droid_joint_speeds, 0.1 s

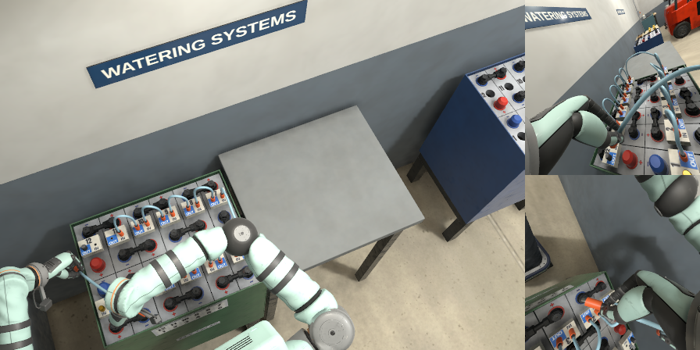R joints 113 17 -70 84 123 -98 27, 408 133 1066, 21 -42 -88, 1 91 -42, 0, tips 13 31 105, 14 47 106, 6 38 53. L joints 73 56 -34 73 137 -98 1, 579 202 1066, -15 -21 -97, -47 88 -12, 0, tips 10 -30 105, 14 -47 106, 6 -38 52. Torso joints 229. Base. Camera 15 41 2394, 35 -27 -90, -58 -82 2

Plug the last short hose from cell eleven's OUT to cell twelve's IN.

[0.02, -0.18, -0.01, -0.40, -0.27, -0.03, -0.33, 1.00, 0.000, 0.000, 0.000, 0.000, 0.000, 0.000, 0.000, 0.000, 0.000, 0.15, -0.08, -0.04, -0.64, 0.13, -0.19, -0.05, 1.00, 0.000, 0.000, 0.000, 0.000, 0.000, 0.000, 0.000, 0.000, 0.000, 0.000, 0.000, 0.000, 0.00]
